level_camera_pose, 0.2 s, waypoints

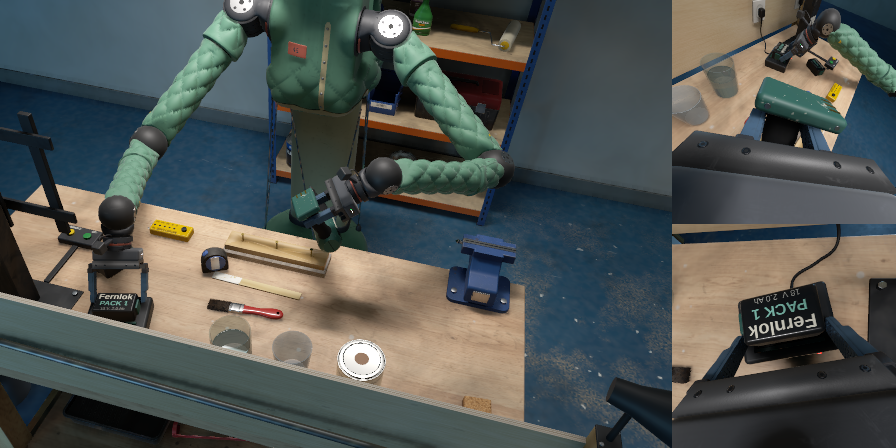R -464 1150 939, 3 79 -62, -100 0 -5, 110. L -11 952 1052, -86 47 -21, -25 -1 97, 43. Camera 1217, 4 68 73, 100 -6 0
R384787485503579438400500495110 L497738513414547479475499597043

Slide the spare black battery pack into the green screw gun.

R384783489502579438400500497110 L497738513415548479475498597033
